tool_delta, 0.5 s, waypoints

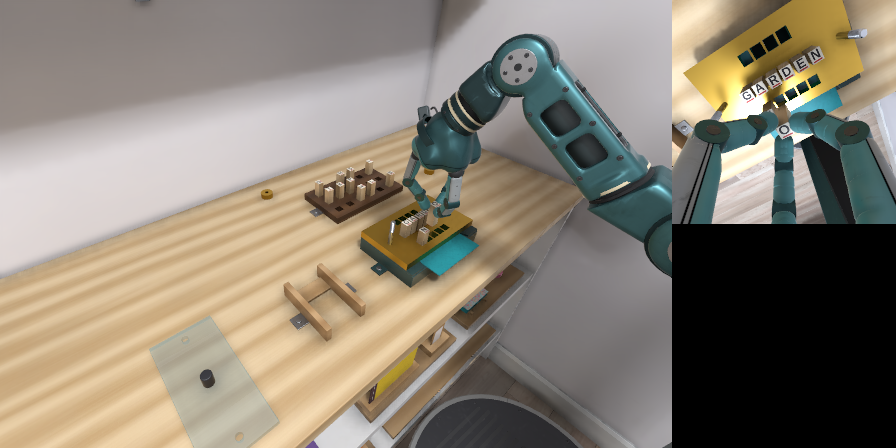R 178 335 475, 8 99 8, 94 -5 -33, 13, tips 0 -15 152, 13 7 152, -13 7 152. Base. Camera 1261, 2 63 78, 100 -2 0

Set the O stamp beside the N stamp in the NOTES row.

R497500539504496500487t500506498i494496497m507496497 B500500500
